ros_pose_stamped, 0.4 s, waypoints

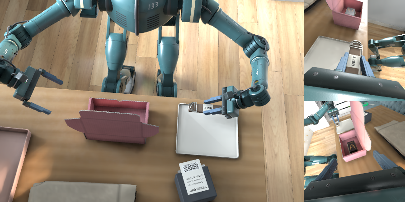R 517 -259 201, 13 81 -57, 99 -16 0, 110. L 457 299 80, -1 -79 -62, -100 1 0, 35. Base. Camera 1060 122 1315, -44 -3 -90, -8 100 1
right_pose: {position: {x: 0.5173, y: -0.2588, z: 0.2009}, orientation: {x: -0.675, y: -0.573, z: -0.353, w: 0.301}}
right_gripper: {position: 0.1100}
left_pose: {position: {x: 0.4567, y: 0.2986, z: 0.0802}, orientation: {x: 0.631, y: -0.641, z: 0.307, w: 0.311}}
left_gripper: {position: 0.0353}
base: {forward: 0.0000, left: 0.0000, turn_left: 0.000}

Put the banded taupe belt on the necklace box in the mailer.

right_pose: {position: {x: 0.5174, y: -0.2590, z: 0.2008}, orientation: {x: -0.675, y: -0.573, z: -0.353, w: 0.301}}
left_pose: {position: {x: 0.4722, y: 0.2181, z: 0.1194}, orientation: {x: 0.634, y: -0.639, z: 0.307, w: 0.309}}
left_gripper: {position: 0.0307}
